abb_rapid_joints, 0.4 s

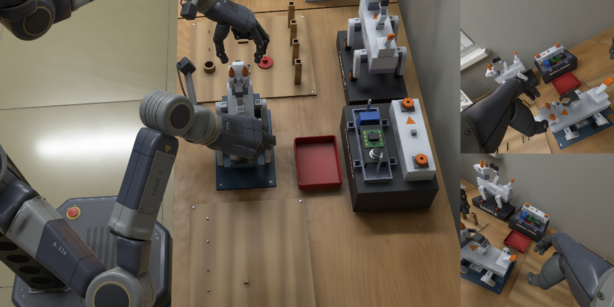R joints 34 80 -62 103 58 -92 62, 520 -84 239, 0 21 -98, 100 0 0, 49, tips 15 17 124, 23 80 126, 6 81 125, -10 40 65, -21 39 59. L joints 43 75 -58 104 59 -90 52, 524 145 230, 0 -23 -97, -100 0 0, 55, tips 16 -15 124, 23 -84 126, 6 -84 125, -10 -40 65, -21 -39 59. Torso joints 517. Base. Camera 544 -688 1181, -4 53 -85, 100 -3 -7
T_ROB_R: MoveAbsJ [33.8,80.3,-61.6,102.9,57.5,-92.0,61.6], vmax, fine, tool0;
T_ROB_R: g_MoveTo 48.7;
T_ROB_R: Set_thumb [15.4,16.9,124.3];
T_ROB_R: Set_index [23.3,80.2,125.7];
T_ROB_R: Set_middle [6.0,81.0,125.0];
T_ROB_R: Set_ring [-9.7,40.0,65.2];
T_ROB_R: Set_little [-21.1,39.2,59.3];
T_ROB_L: MoveAbsJ [43.5,74.6,-58.4,104.4,58.8,-90.5,51.5], vmax, fine, tool0;
T_ROB_L: g_MoveTo 54.5;
T_ROB_L: Set_thumb [15.6,-14.6,124.3];
T_ROB_L: Set_index [23.2,-83.9,125.7];
T_ROB_L: Set_middle [6.2,-84.4,124.9];
T_ROB_L: Set_ring [-10.0,-40.1,65.4];
T_ROB_L: Set_little [-21.4,-39.2,59.1];
Set_torso [517.3];
Set_base [0.0,0.0,0.0];

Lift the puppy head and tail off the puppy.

T_ROB_R: MoveAbsJ [26.6,73.4,-67.1,102.5,48.5,-85.9,69.9], vmax, fine, tool0;
T_ROB_R: g_MoveTo 56.0;
T_ROB_R: Set_thumb [14.6,11.1,124.2];
T_ROB_R: Set_index [23.3,82.3,125.1];
T_ROB_R: Set_middle [6.0,82.4,124.9];
T_ROB_R: Set_ring [-9.7,40.0,66.2];
T_ROB_R: Set_little [-21.3,39.2,59.7];
T_ROB_L: MoveAbsJ [44.9,69.4,-59.8,106.6,56.8,-87.3,52.4], vmax, fine, tool0;
T_ROB_L: g_MoveTo 66.5;
T_ROB_L: Set_thumb [15.2,-6.0,124.6];
T_ROB_L: Set_index [23.6,-87.5,125.8];
T_ROB_L: Set_middle [6.1,-87.8,125.4];
T_ROB_L: Set_ring [-9.7,-40.2,66.1];
T_ROB_L: Set_little [-21.3,-39.2,59.7];
Set_base [-0.1,0.2,0.0];
